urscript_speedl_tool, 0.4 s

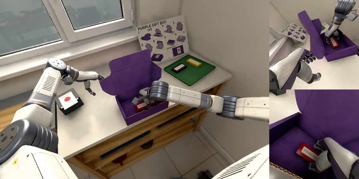R 11 571 430, 0 100 0, -41 0 91, 45, tips 15 15 125, 21 75 126, 4 75 125, -13 75 122, -28 71 109. L -232 458 451, 17 98 -6, -78 10 -62, 50, tips 16 -14 124, 21 -79 125, 4 -79 125, -12 -80 122, -28 -82 109. Base. Camera 1440, -7 72 69, 100 9 0

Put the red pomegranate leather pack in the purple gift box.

speedl(in_tool([0.000, 0.000, 0.000, 0.00, 0.00, 0.00]), a=5) # right
rq_move(112) # right
set_thumb([0.002, -0.044, 0.003]) # right
set_index([0.000, 0.029, 0.003]) # right
set_middle([0.000, 0.022, 0.001]) # right
set_ring([-0.001, 0.020, 0.000]) # right
set_little([0.000, 0.016, 0.000]) # right
speedl(in_tool([0.000, 0.000, 0.000, 0.00, 0.00, 0.00]), a=5) # left
rq_move(122) # left
set_thumb([0.000, 0.000, 0.000]) # left
set_index([0.000, 0.000, 0.000]) # left
set_middle([0.000, 0.000, 0.000]) # left
set_ring([0.000, 0.000, 0.000]) # left
set_little([0.000, 0.000, 0.000]) # left
set_base([0.000, 0.000, 0.000])
